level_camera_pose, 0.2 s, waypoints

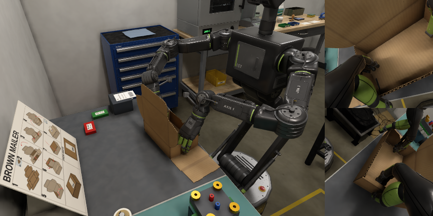R -28 654 859, -11 99 9, 51 14 -85, 8, tips 16 33 125, 23 55 124, 6 57 124, -10 43 54, -22 42 51. L 101 658 707, 16 97 18, 78 -24 57, 88, tips 15 6 124, 21 -98 126, 5 -96 125, -15 -95 121, -27 -94 107. Base. Camera 687, -2 56 83, 100 3 0
R493664465489599509551514415008t500500500i500500500m500500500r500500500l500500500 L525664427516597518578476557088t500500500i500500500m500500500r500500500l500500500 B500500500

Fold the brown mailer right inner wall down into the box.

R494666466492599510551513415000t500513496i500499499r500500503l501500500 L525665427517597519578475558088t501498501i500501500m499497500r502501500
